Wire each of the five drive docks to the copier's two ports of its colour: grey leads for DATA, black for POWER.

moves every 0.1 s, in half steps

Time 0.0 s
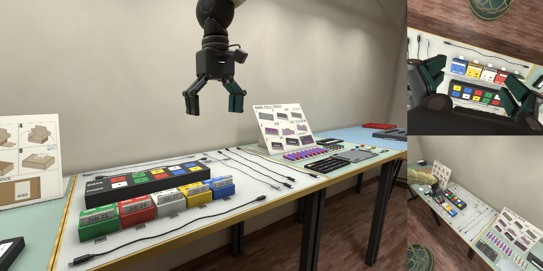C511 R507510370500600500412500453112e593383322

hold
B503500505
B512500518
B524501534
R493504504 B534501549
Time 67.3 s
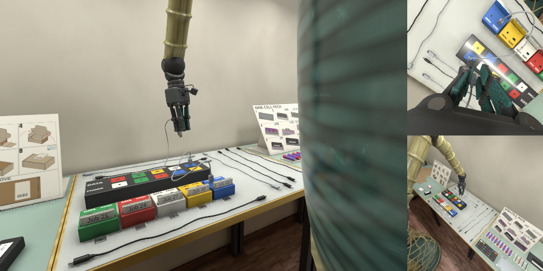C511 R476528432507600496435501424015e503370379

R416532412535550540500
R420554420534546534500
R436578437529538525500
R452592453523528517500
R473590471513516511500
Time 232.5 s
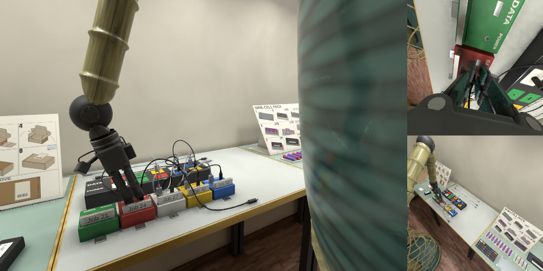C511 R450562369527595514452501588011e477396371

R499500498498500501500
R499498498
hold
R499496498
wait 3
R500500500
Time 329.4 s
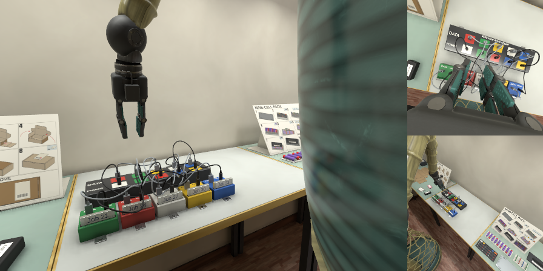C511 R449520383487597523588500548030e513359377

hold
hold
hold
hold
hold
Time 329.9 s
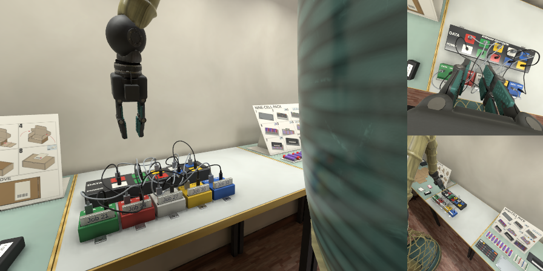C511 R449520382488597523588500548030e513359377

hold
hold
hold
hold
hold
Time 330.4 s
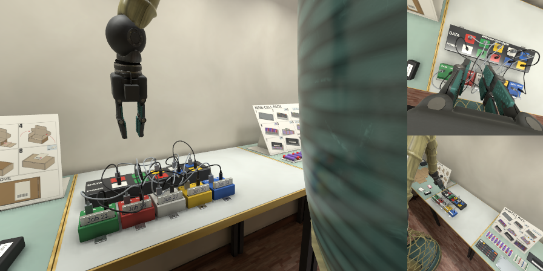C511 R449520382488597523588500548030e513359377

done
